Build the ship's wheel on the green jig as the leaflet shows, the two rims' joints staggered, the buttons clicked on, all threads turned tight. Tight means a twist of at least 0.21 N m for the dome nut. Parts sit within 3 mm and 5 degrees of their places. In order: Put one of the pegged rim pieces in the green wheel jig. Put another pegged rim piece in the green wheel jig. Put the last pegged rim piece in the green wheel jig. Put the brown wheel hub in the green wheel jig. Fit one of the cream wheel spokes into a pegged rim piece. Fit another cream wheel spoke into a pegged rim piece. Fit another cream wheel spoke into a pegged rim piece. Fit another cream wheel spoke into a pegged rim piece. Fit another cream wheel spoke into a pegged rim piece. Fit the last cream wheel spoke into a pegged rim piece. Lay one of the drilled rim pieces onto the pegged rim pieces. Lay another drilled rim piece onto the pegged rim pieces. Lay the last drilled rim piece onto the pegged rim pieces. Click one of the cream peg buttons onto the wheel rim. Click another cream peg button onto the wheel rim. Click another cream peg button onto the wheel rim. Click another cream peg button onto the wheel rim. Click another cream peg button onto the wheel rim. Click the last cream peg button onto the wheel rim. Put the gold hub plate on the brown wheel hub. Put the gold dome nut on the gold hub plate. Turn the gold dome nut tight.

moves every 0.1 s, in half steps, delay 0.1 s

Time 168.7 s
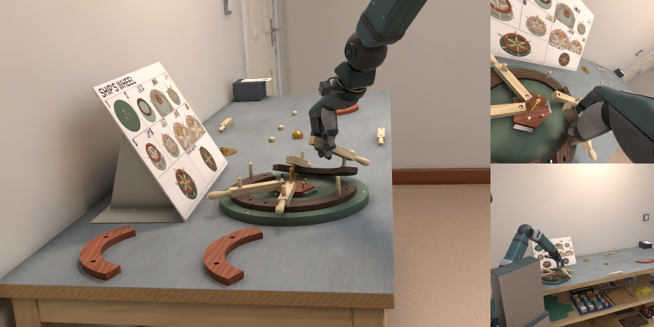C515 R533582574497600497455501590000t515539624i516560625m506543574e585475492

Rt500504498i500493498m500500498
Rt500502499i500495499m500500497
Rm500500497
Ri500499500m500500497
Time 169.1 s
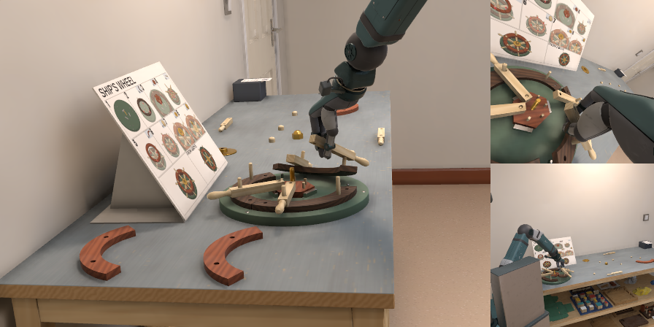C515 R533582574497600497455501590000t515541623i516557625m506544572e585475492

Rt500502499m500500497
Rt500503499i500498499m500500497
R500500498m500500497
R497504495
R496506493500498500500
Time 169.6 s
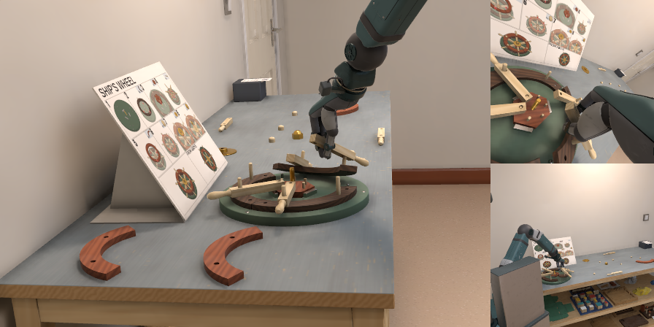C515 R533582574496600497455501590000t515542623i516556624m506544567e585475492

R496508493t500503500i500498500m500501499
R496508493m500501498
R494508493500498500500
R494508493t501504499i501496499
